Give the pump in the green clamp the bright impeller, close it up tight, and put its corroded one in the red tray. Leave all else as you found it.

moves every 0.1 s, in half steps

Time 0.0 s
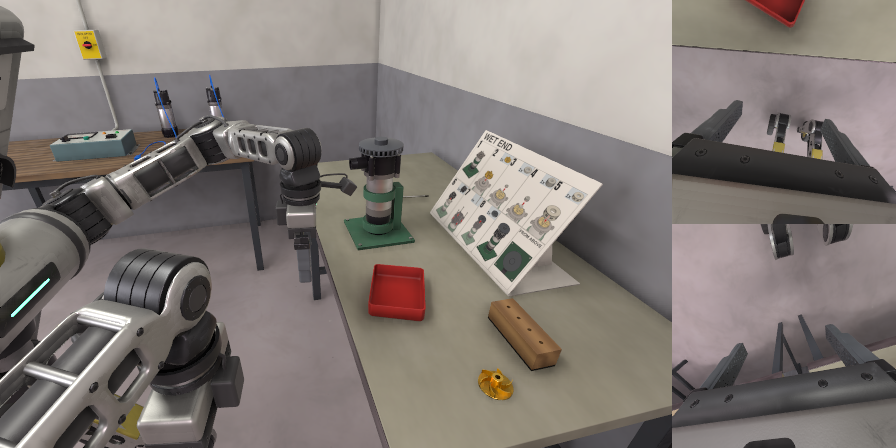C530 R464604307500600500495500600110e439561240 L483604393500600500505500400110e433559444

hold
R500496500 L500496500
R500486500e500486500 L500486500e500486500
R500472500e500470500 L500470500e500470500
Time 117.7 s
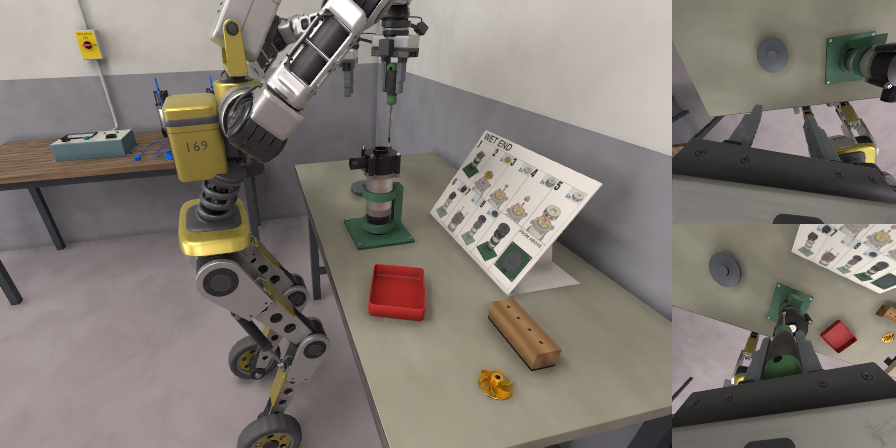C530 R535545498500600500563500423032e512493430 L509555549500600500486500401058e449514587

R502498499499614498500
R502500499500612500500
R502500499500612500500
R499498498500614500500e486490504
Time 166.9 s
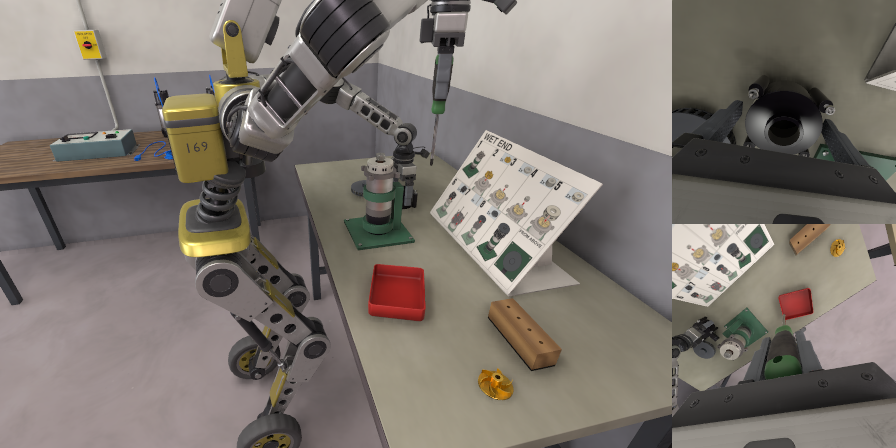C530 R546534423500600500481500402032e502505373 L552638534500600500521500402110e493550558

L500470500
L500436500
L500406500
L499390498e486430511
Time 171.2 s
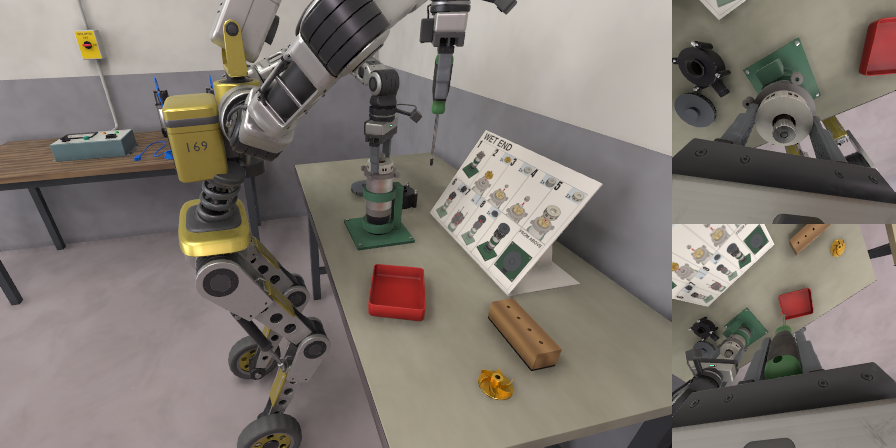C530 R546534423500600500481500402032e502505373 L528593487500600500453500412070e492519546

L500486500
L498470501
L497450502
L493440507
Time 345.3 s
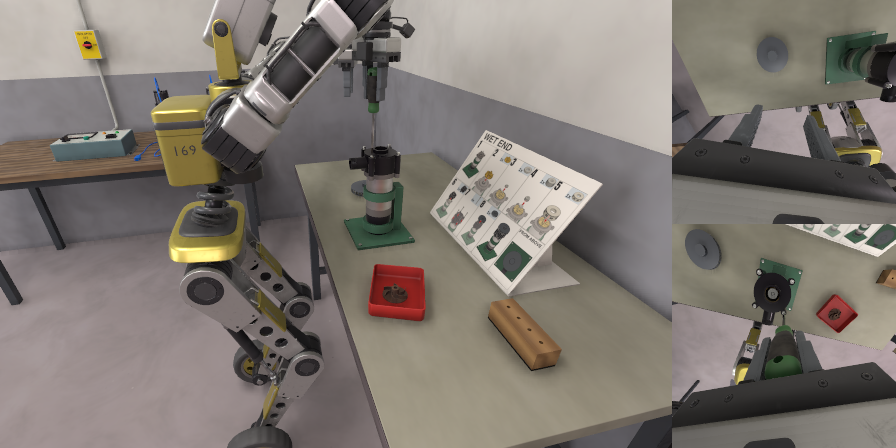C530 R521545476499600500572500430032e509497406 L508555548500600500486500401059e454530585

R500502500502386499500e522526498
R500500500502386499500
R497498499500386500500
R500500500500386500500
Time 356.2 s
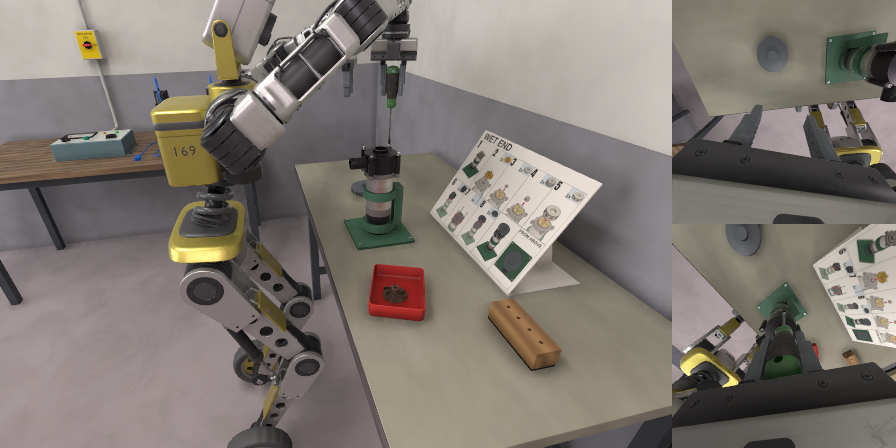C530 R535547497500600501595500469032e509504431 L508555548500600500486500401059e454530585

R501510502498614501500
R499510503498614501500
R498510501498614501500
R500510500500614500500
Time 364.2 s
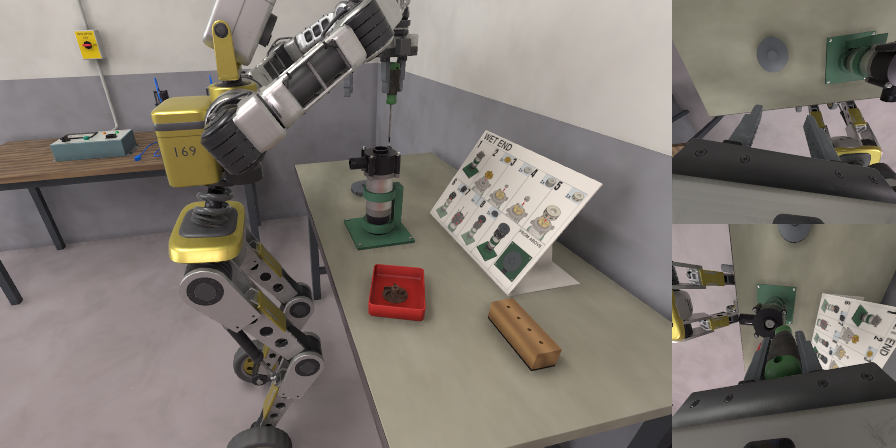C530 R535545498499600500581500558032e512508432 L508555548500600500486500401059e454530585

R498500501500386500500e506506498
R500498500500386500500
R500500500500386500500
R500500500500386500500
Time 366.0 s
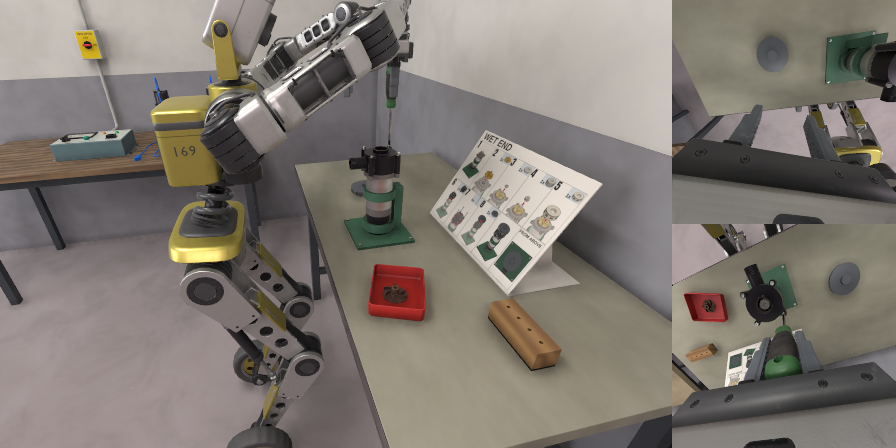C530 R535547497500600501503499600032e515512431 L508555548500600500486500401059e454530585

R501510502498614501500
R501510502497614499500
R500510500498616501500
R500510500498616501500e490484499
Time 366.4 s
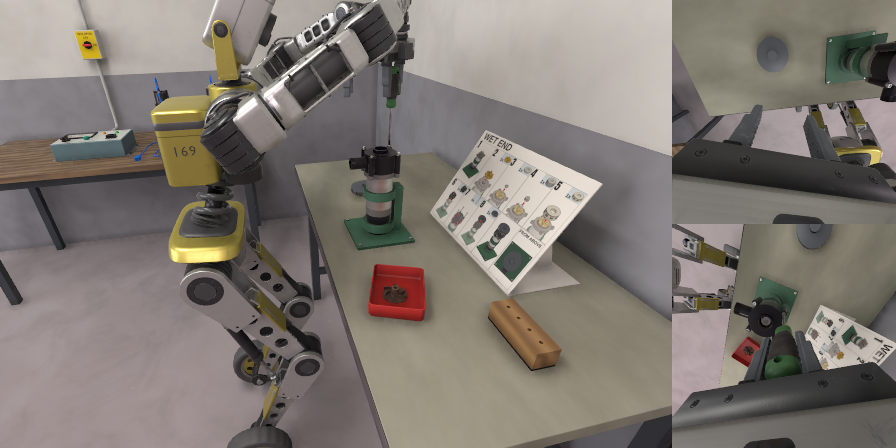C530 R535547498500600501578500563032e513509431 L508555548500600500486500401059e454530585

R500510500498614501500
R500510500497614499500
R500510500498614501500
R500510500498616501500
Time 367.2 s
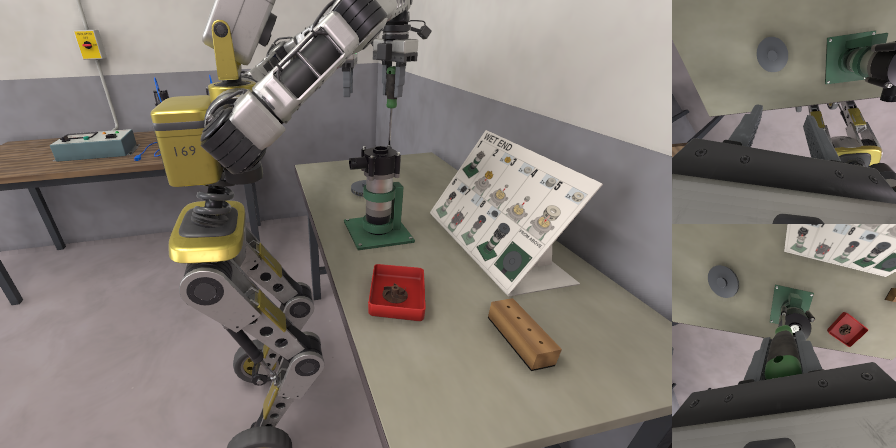C530 R536547497500600501550501413032e508502431 L508555548500600500486500401059e454530585

R498510501498614501500
R498510501498614501500
R498510501498616501500
R498510501498616501500
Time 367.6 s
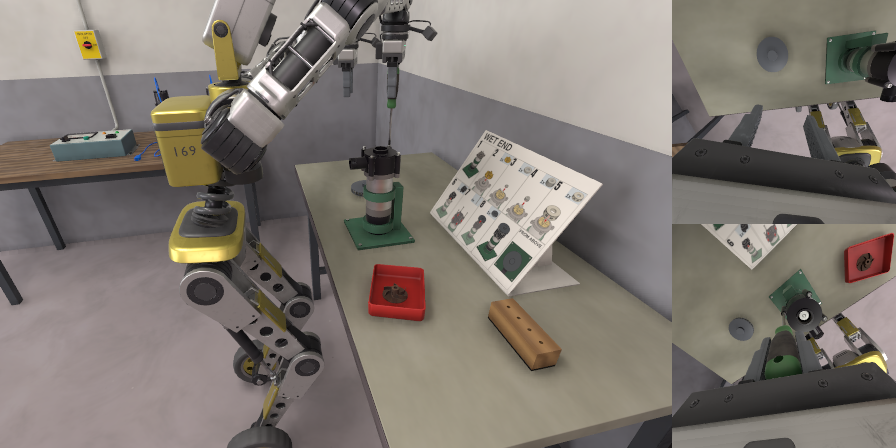C530 R535547497500600500467500406032e504499432 L508555548500600500486500401059e454530585

R498510501498614501500
R498508501500606500500
R498498501500566500500e495496503
R500486500498516501500
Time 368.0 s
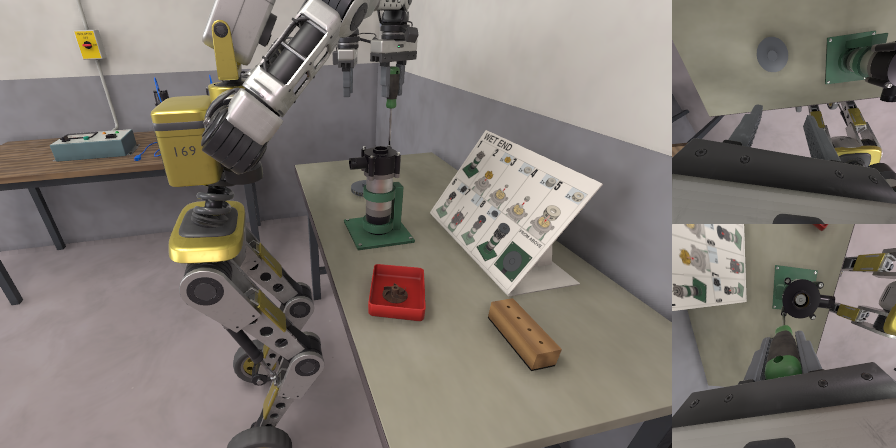C530 R535547497500600500413500450032e502497434 L508555548500600500486500401059e454530585

R500484500501458502500
R500492500501410502500
R500500500500390500500
R501500502500388500500
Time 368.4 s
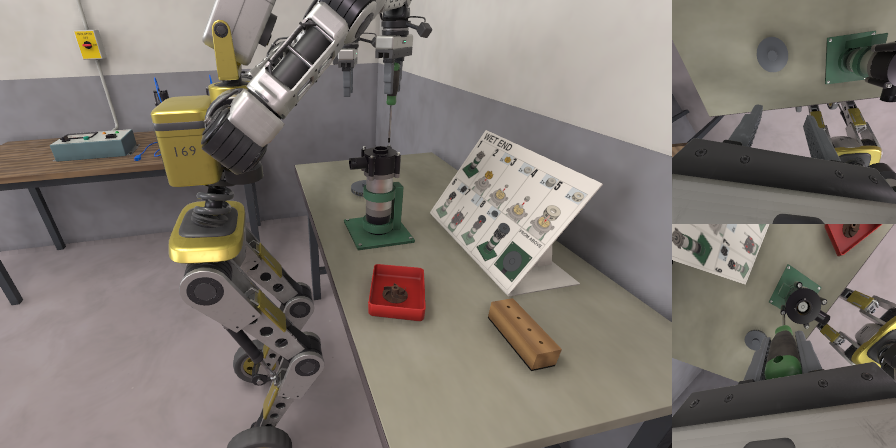C530 R535545497500600500452500412032e504500433 L508555548500600500486500401059e454530585

R501500502500386500500
R500500500500386500500e509508496
R500500500502388499500
R500498500501388502500
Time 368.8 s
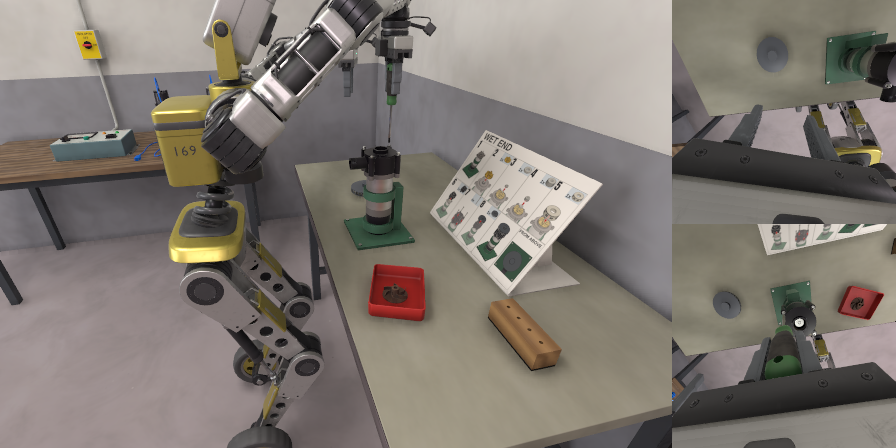C530 R535545498500600500535500406032e507502432 L508555548500600500486500401059e454530585

R500500500501386502500
R499500503500386500500e509510499
R500500500500386500500
R498500501500386500500
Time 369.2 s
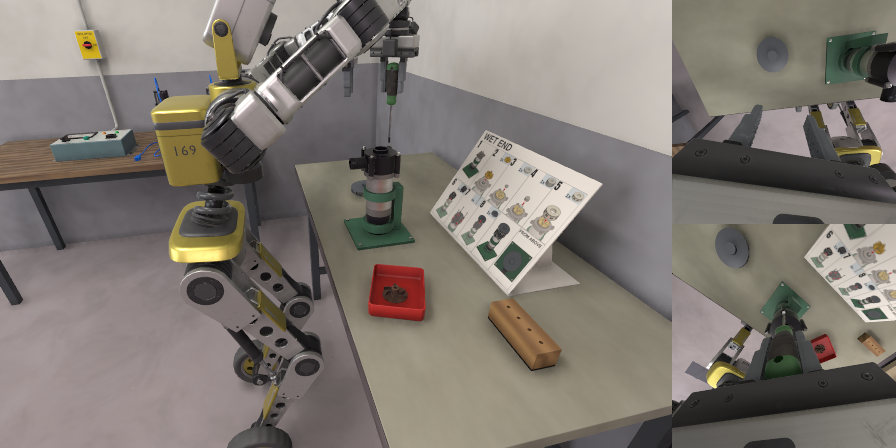C530 R535545498500600500594500466032e510505432 L508555548500600500486500401059e454530585

R500500500500386500500
R500498500500386500500
R500498500501388502500
R500500500501388502500
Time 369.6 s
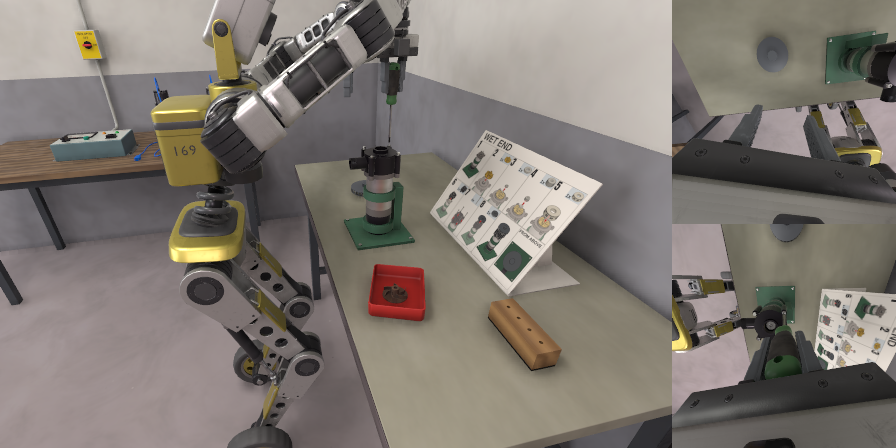C530 R535545498500600500587500549032e513508432 L508555548500600500486500401059e454530585

R500500500500386500500e503508501
R499500498500386500500
R497498499500386500500
R500500500500386500500
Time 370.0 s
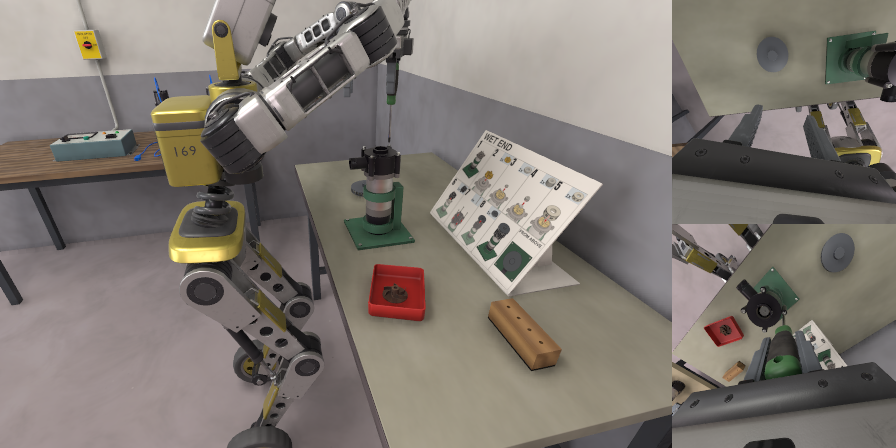C530 R535545497500600500519500598032e514511432 L508555548500600500486500401059e454530585

R500500500500386500500
R500500500500394500500
R500500500500434500500
hold
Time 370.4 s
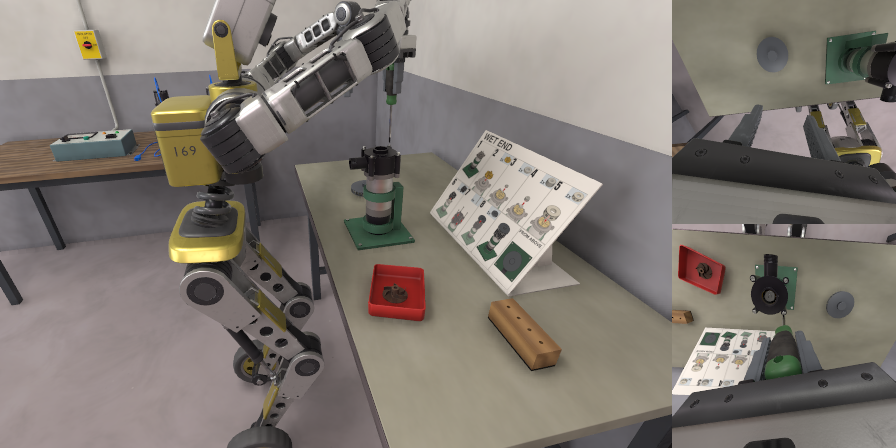C530 R535545497500600500450500587032e515513432 L508555548500600500486500401059e454530585

R500500500500496500500
hold
hold
R500512500
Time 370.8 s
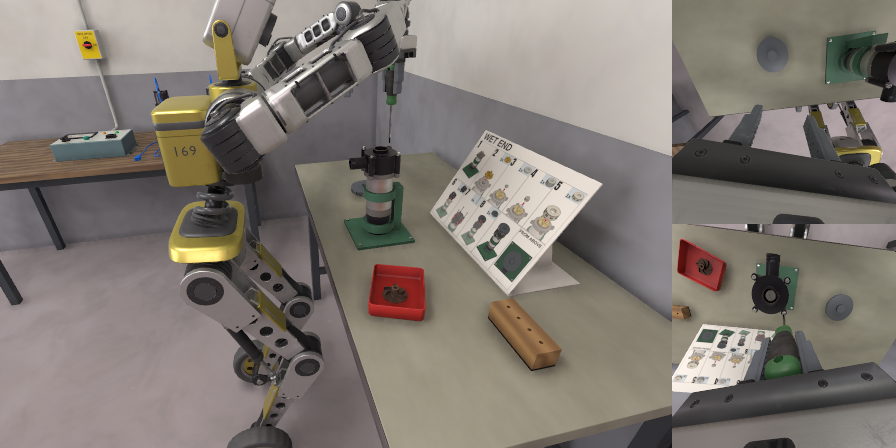C530 R535545497500600500449500586032e515513432 L508555548500600500486500401059e454530585

R500524500500508500500
R500518500500548500500
R500510500500590500500e497490495
R501510502498610501500e492486498
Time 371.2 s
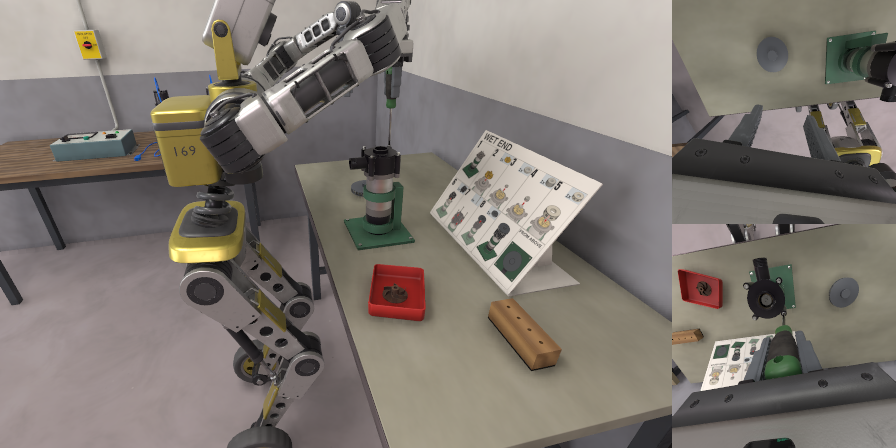C530 R535547497500600501481499598032e516513431 L508555548500600500486500401059e454530585

R501510502498614501500
R499510503498616501500
R498510501498616501500
R500510500498614501500
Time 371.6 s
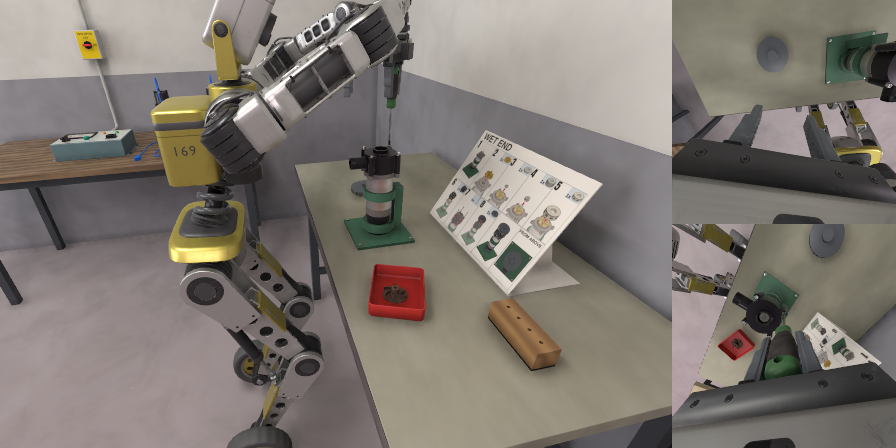C530 R535547498500600501563500578032e514510431 L508555548500600500486500401059e454530585

R500510500498614501500
R500510500498614501500
R500510500498614501500e489484502
R500510500498616501500
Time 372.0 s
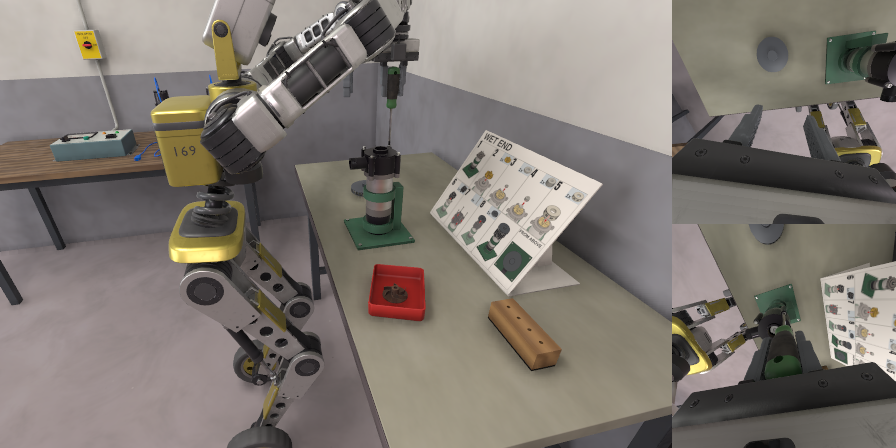C530 R535547497500600501600500504032e512507431 L508555548500600500486500401059e454530585

R498510501498616501500
R498510501498614501500
R498510501498614501500
R500510500498614501500
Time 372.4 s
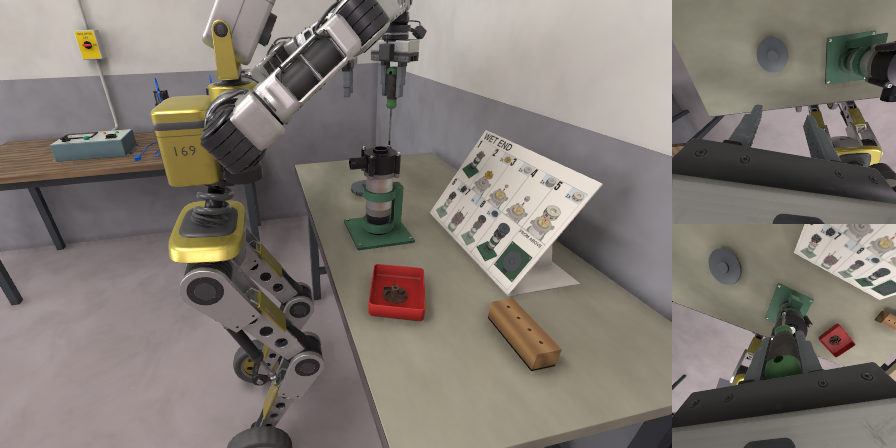C530 R535547497500600501567500426032e509504431 L508555548500600500486500401059e454530585

R500510500498614501500e483484506
R500510500498614501500
R498510501498616501500
R498510501498616501500
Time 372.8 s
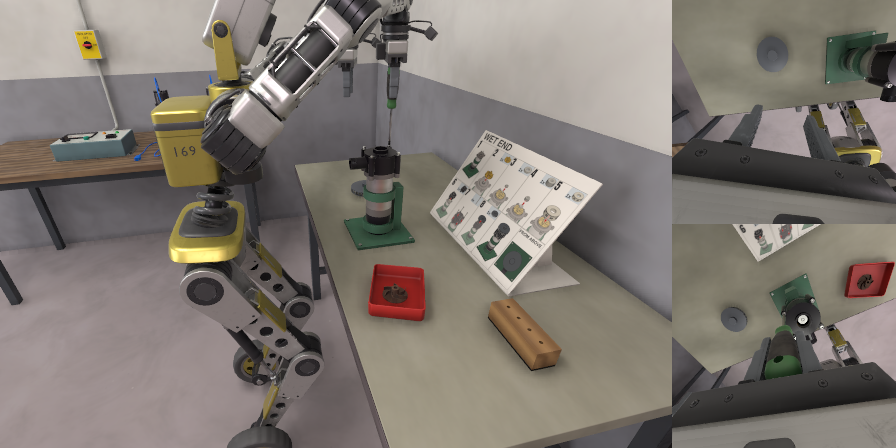C530 R535547497500600501499501400032e506500432 L508555548500600500486500401059e454530585

R498510501498614501500
R498510501498614501500
R498508501498606501500
R500498500498568501500
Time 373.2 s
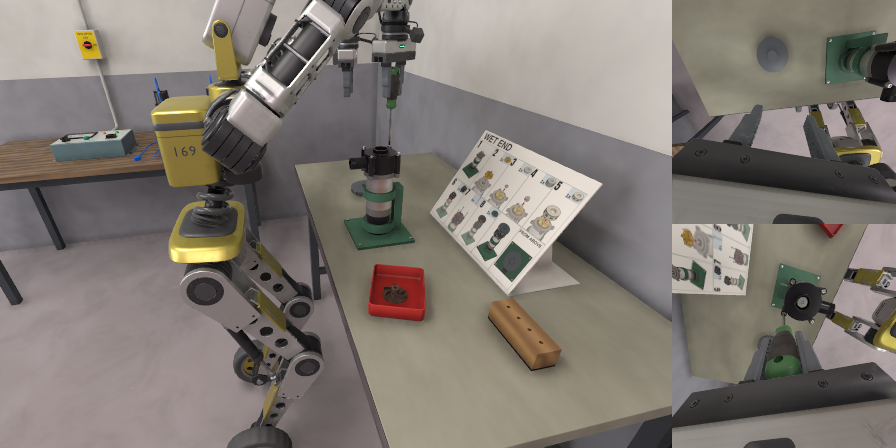C530 R535547497500600501418501443032e502497433 L508555548500600500486500401059e454530585

R500488500498516501500
R500484500498456501500e499500506
R498492501500410500500
R501498502502390499500
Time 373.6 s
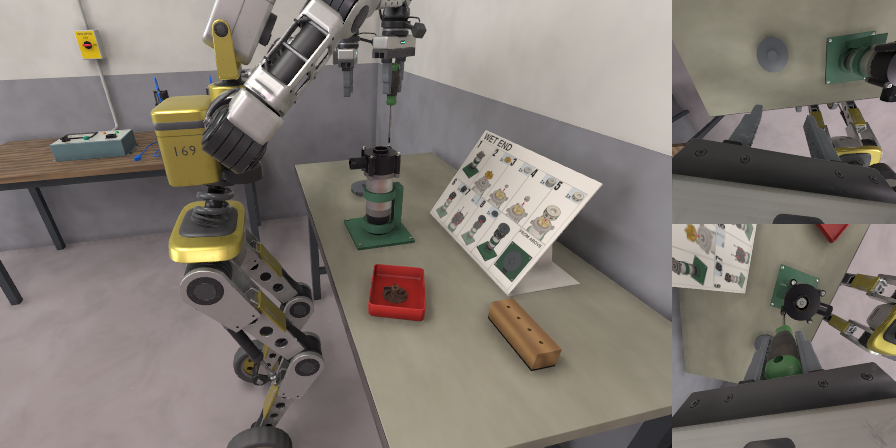C530 R535545497500600500435500424032e502498434 L508555548500600500486500401059e454530585

R502500499500388500500
R500500500500388500500
R499500503501386502500
R500500500500386500500
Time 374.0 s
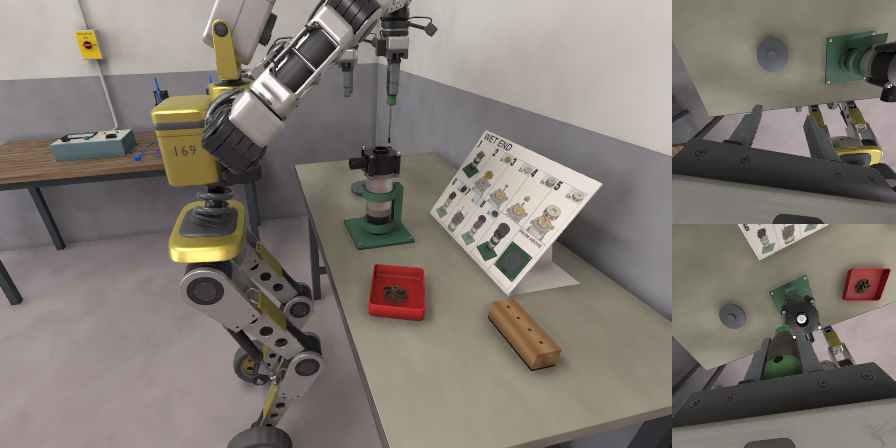C530 R535545497500600500515500401032e507501432 L508555548500600500486500401059e454530585

R500500500500388500500
R500498500500386500500e509510499
R501500502501386502500
R498500501501386502500
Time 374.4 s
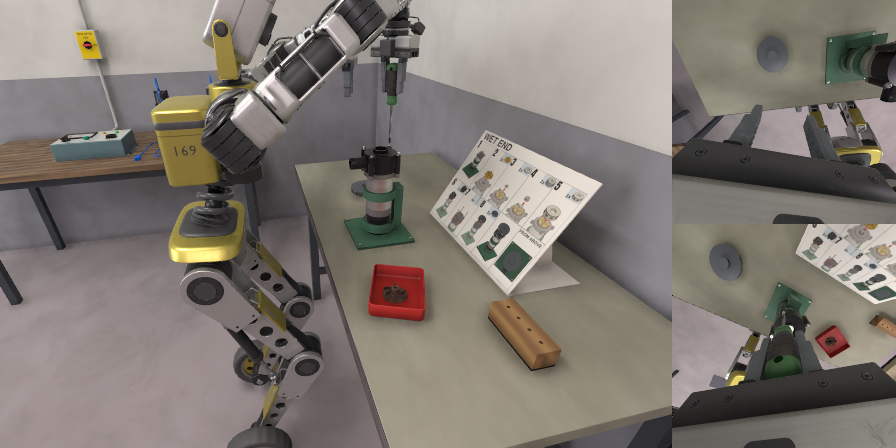C530 R535545498500600500585500447032e509504432 L508555548500600500486500401059e454530585

R500500500500386500500
R500498500500388500500
R498500501500388500500
R500500500500386500500
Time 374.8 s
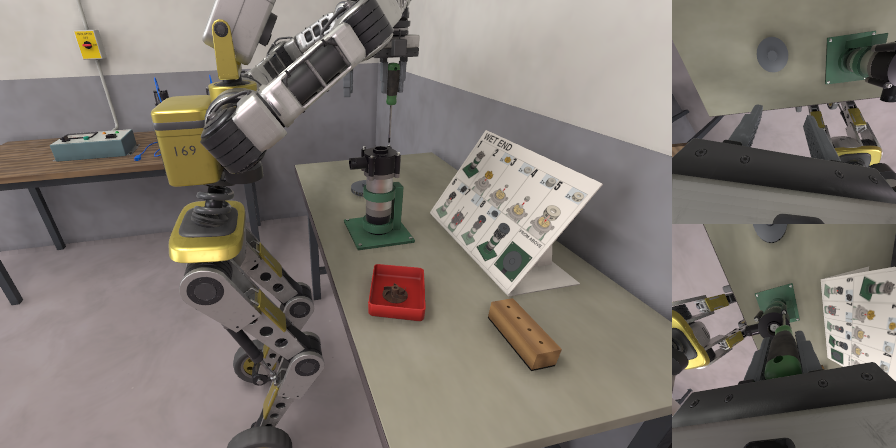C530 R535545498500600500596500529032e512508432 L508555548500600500486500401059e454530585

R500500500500386500500e504508500
R500500500501386502500
R498500501501386502500
R500500500500386500500
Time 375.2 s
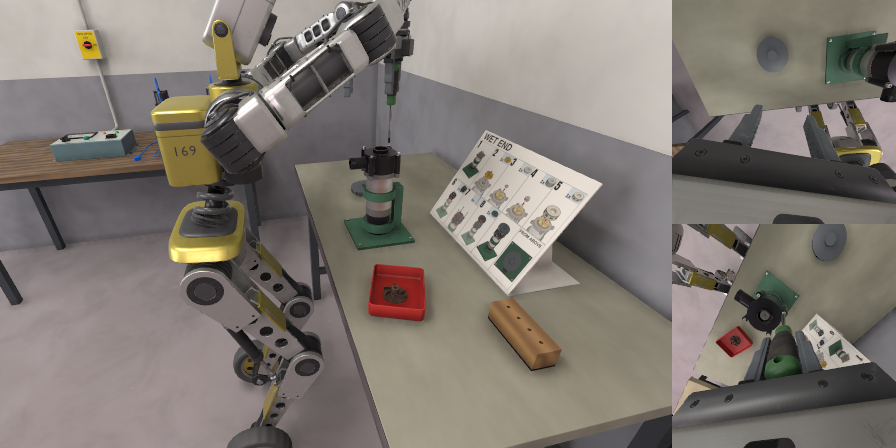C530 R535545498500600500540500592032e514510432 L508555548500600500486500401059e454530585

R499498498500386500500
R499500498500386500500
R500500500500394500500
R500500500500434500500
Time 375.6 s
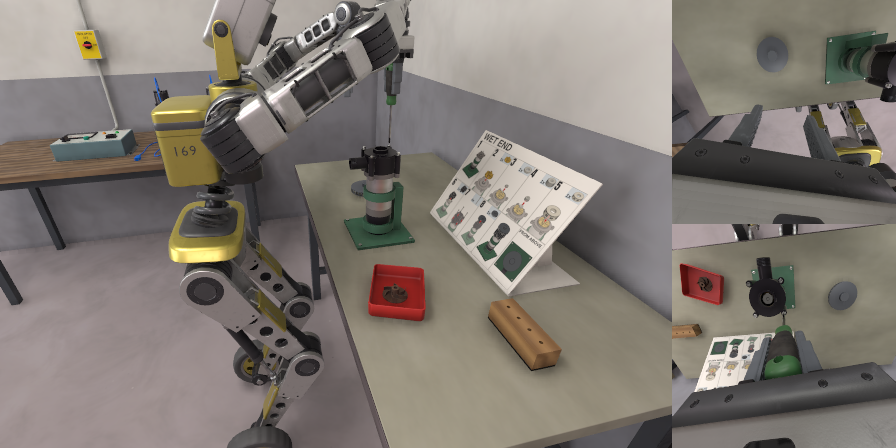C530 R535545497500600500458500591032e515513432 L508555548500600500486500401059e454530585

hold
hold
R500500500500500500500
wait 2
R500512500
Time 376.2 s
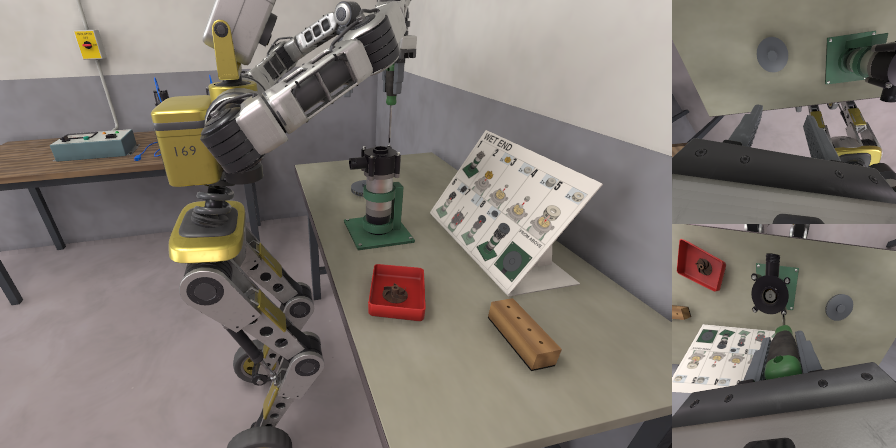C530 R535545497500600500449500586032e515513432 L508555548500600500486500401059e454530585

R500524500500508500500
R500518500500548500500
R500510500500590500500e495488496
R501510502498610501500
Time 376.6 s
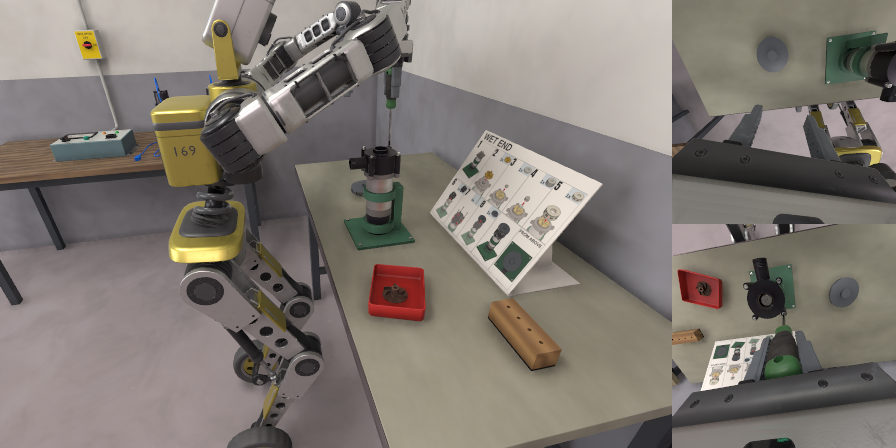C530 R535547497500600501481499598032e516513431 L508555548500600500486500401059e454530585

R501510502498614501500
R501510502498614501500
R500510500498614501500
R500510500498616501500
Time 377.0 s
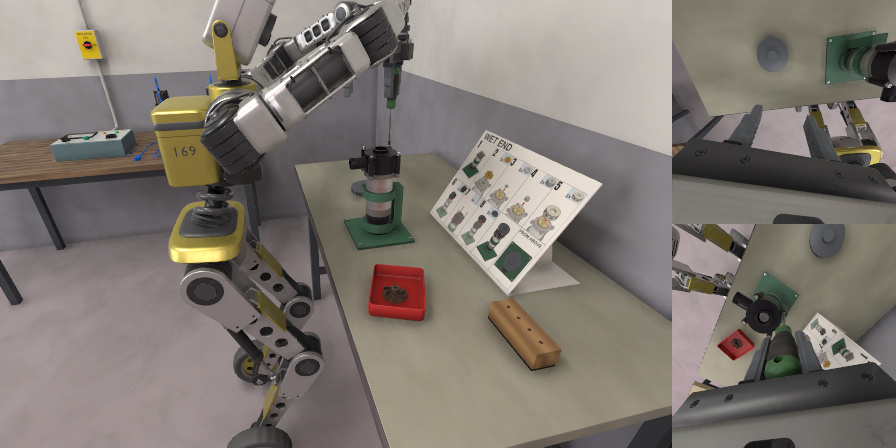C530 R535547498500600501553499585032e514510431 L508555548500600500486500401059e454530585

R500510500498616501500
R500510500498614501500e490484499
R500510500498614501500
R500510500498614501500
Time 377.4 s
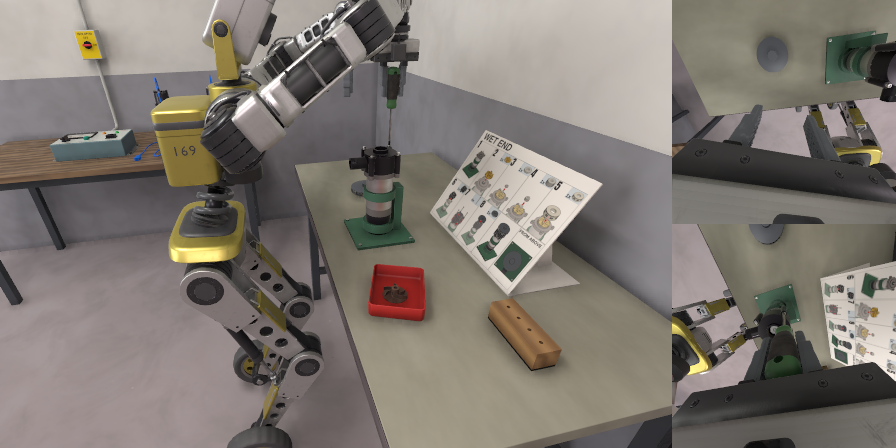C530 R535547497500600501600500503032e512507430 L508555548500600500486500401059e454530585

R500510500498614501500
R500510500498616501500
R498510501498616501500
R498510501498614501500e483482506
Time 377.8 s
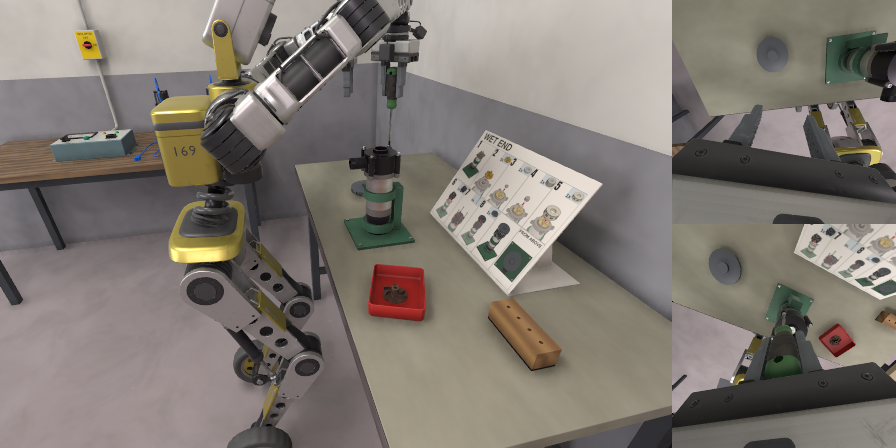C530 R535547497500600501567501426032e510504431 L508555548500600500486500401059e454530585

R498510501498614501500
R498510501498614501500
R500510500498614501500
R500510500498616501500
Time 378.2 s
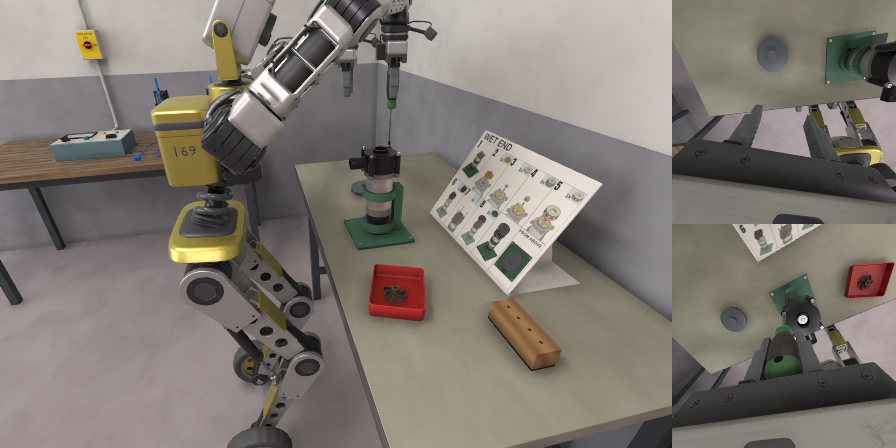C530 R535547497500600501488501401032e506500432 L508555548500600500486500401059e454530585

R498510501498616501500
R498510501498614501500
R498508501498606501500
R500498500498568501500
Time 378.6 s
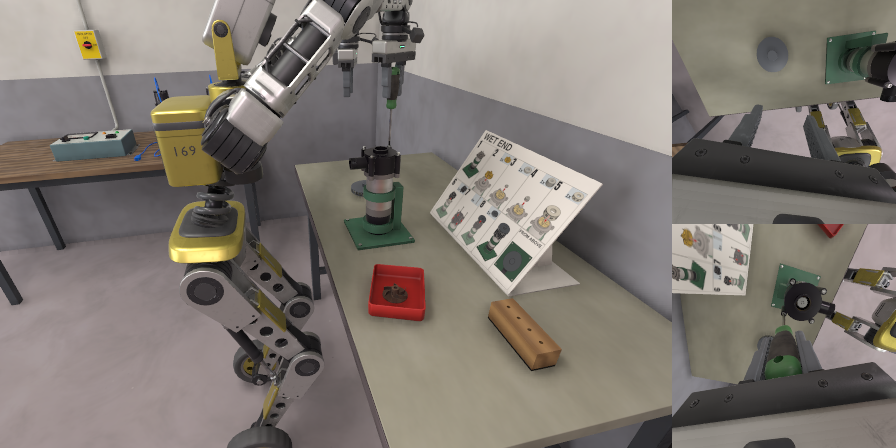C530 R535547497500600501418501443032e502497433 L508555548500600500486500401059e454530585

R500488500498516501500
R500484500500456500500e498500504
R500492500500410500500e508506497
R500498500500390500500e516512495
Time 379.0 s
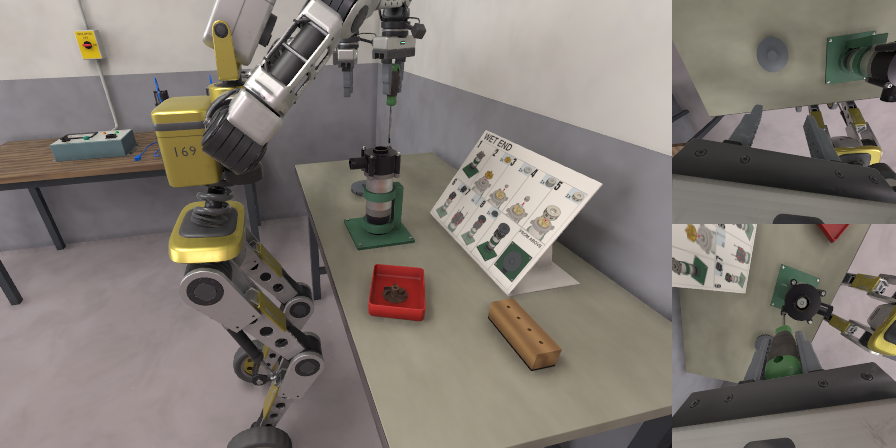C530 R535545497500600500435500424032e502498434 L508555548500600500486500401059e454530585

R501500502500388500500
R500500500500388500500
R500498500500386500500
R500500500501386502500
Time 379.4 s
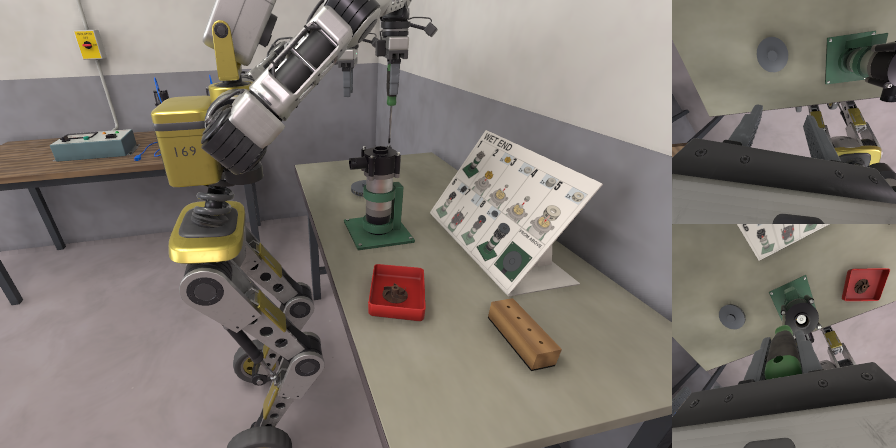C530 R535545497500600500515500401032e506501432 L508555548500600500486500401059e454530585

R501500502501388502500
R501500502500386500500
R498500501500386500500e509508499
R498500501500386500500
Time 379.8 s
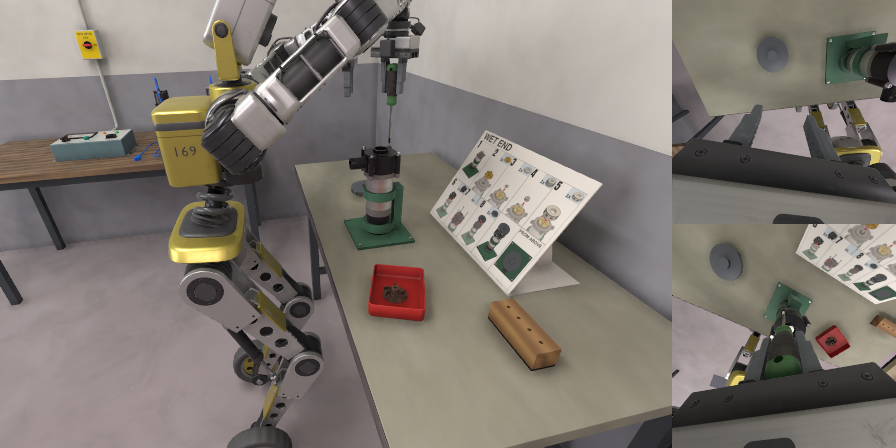C530 R535545498500600500585500447032e509504432 L508555548500600500486500401059e454530585

R500500500500386500500
R500500500501386502500
R500500500501388502500
R500498500500388500500
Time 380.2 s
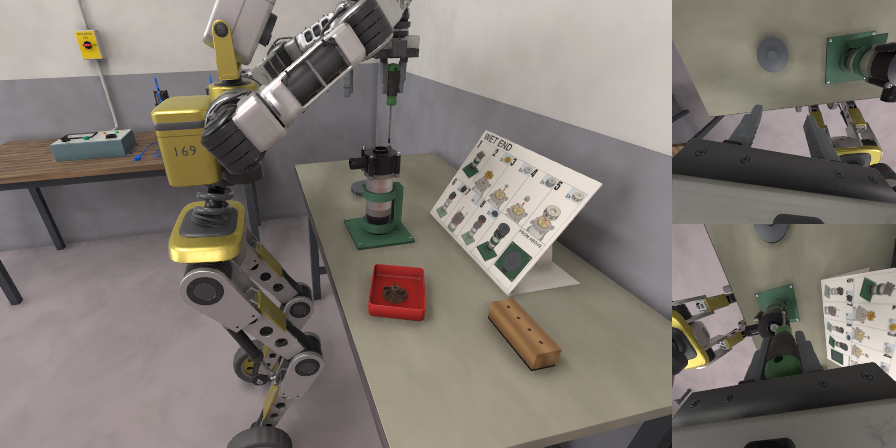C530 R535545498500600500596500529032e512508432 L508555548500600500486500401059e454530585

R500500500500386500500
R498500501500386500500
R499500498500386500500e504506500
R499498498500386500500
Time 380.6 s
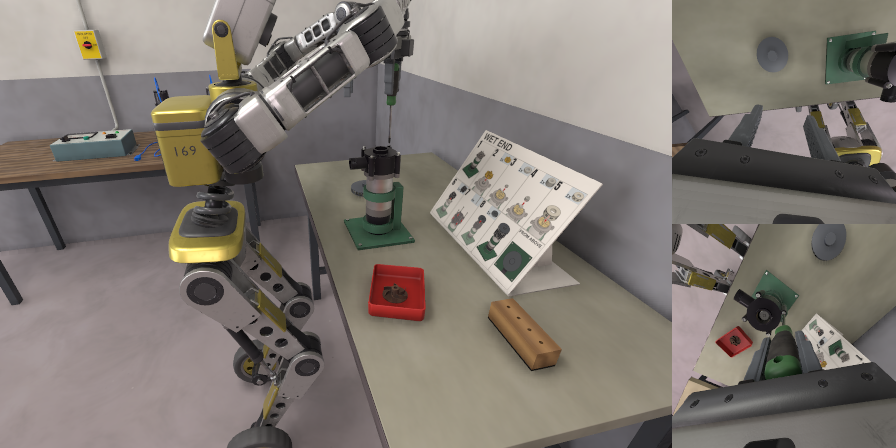C530 R535545498500600500540500592032e514510432 L508555548500600500486500401059e454530585

R500498500500386500500
R500500500500386500500
R500500500500394500500
R500500500498434501500
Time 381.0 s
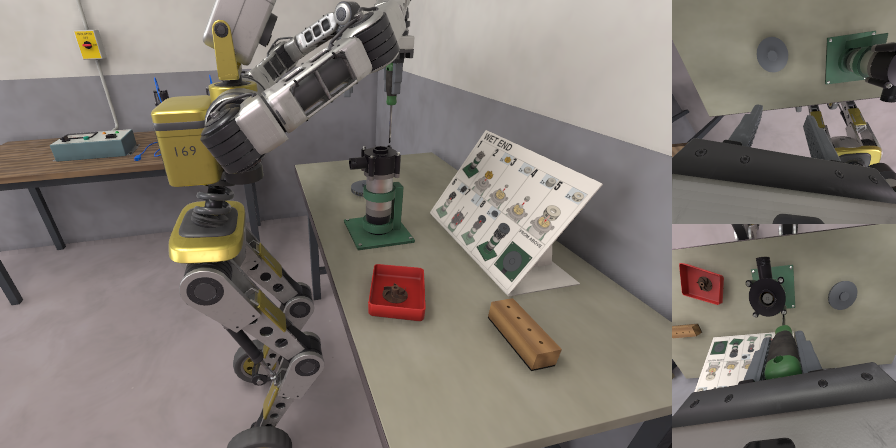C530 R535545497500600500458500591032e515513432 L508555548500600500486500401059e454530585

hold
R498500501500496500500
hold
hold
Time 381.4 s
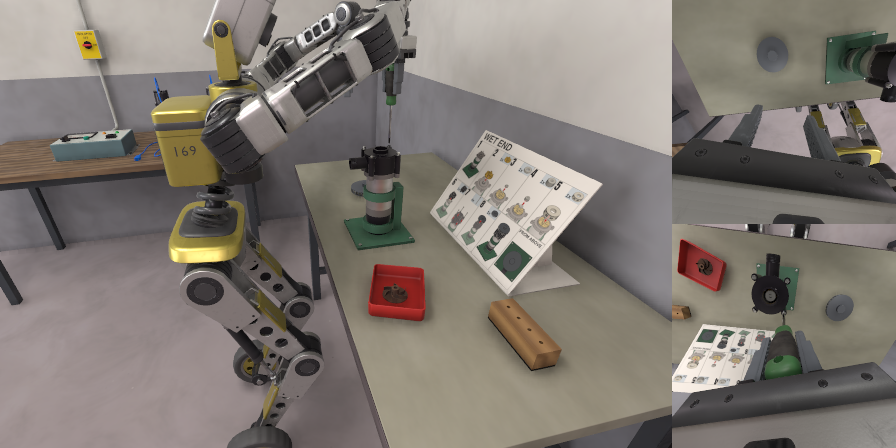C530 R535545498500600500449500586032e515513432 L508555548500600500486500401059e454530585

R500512500
R502524499500506500500
R502520499500538500500
R500510500500572500500
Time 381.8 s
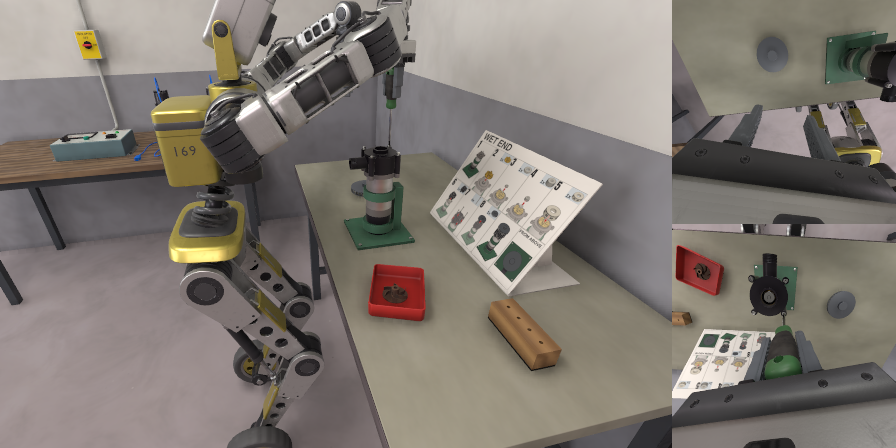C530 R535547497500600501459499591032e516514431 L508555548500600500486500401059e454530585

R501510502498588501500
R501510502498592501500e493488500
R501510502497592499500
R500510500497592499500
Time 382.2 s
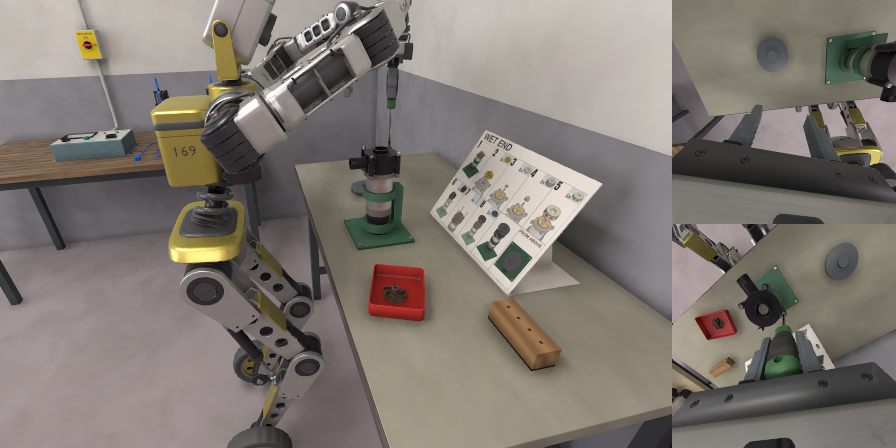C530 R535547498500600501525500597032e515511431 L508555548500600500486500401059e454530585

R500510500498592501500
R502510499500590500500
R500510500498576501500
R501510502498562501500
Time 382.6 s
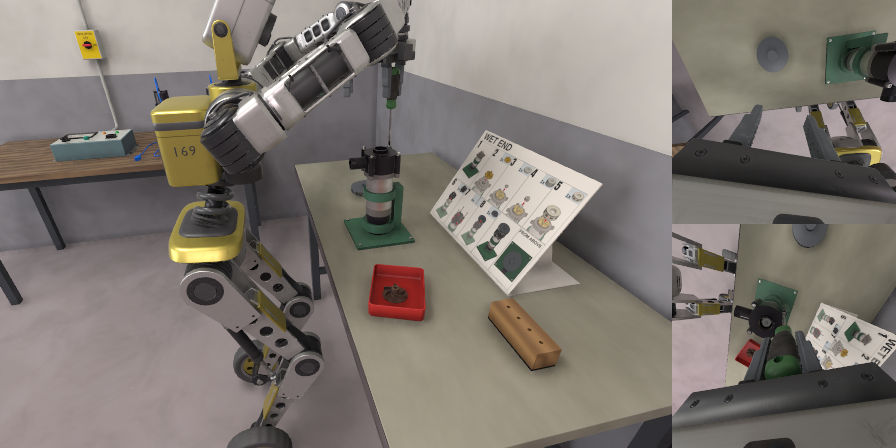C530 R535547497500600501578499562032e514510430 L508555548500600500486500401059e454530585

R501510502497556499500
R500510500497556499500
R500510500498556501500
R502510499498552501500
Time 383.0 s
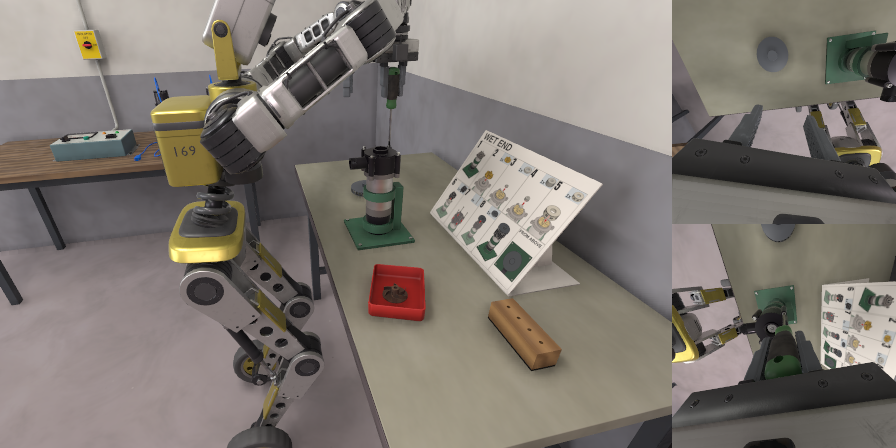C530 R535547498500600501597500525032e513508431 L508555548500600500486500401059e454530585

R500510500498532501500
R500510500498512501500
hold
hold
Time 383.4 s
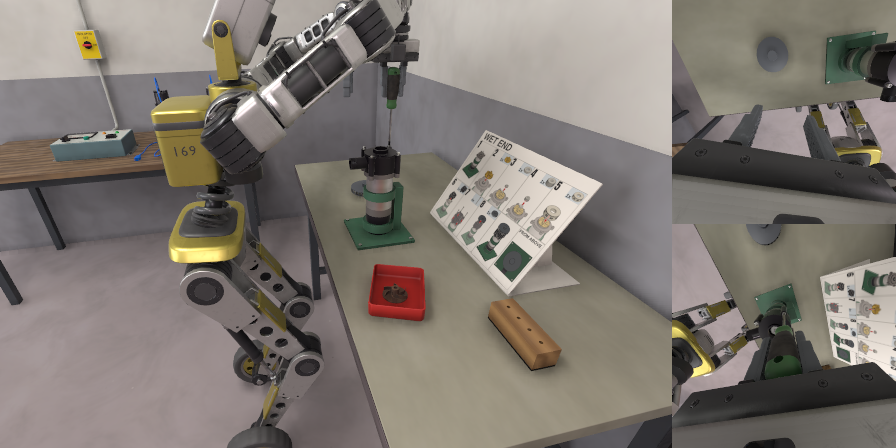C530 R535547498500600501599500511032e512508431 L508555548500600500486500401059e454530585

R500510500498508501500
R500510500498516501500
R500510500498520501500
R500510500497520499500e496494500
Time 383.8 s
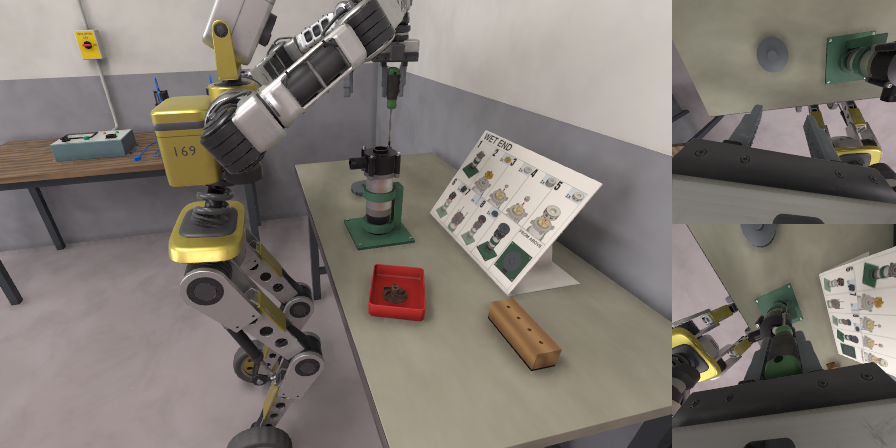C530 R535547498500600501600500502032e512508431 L508555548500600500486500401059e454530585

R500510500497520499500e496494500
R500510500498520501500e498498501
R500510500498520501500
R500510500498520501500
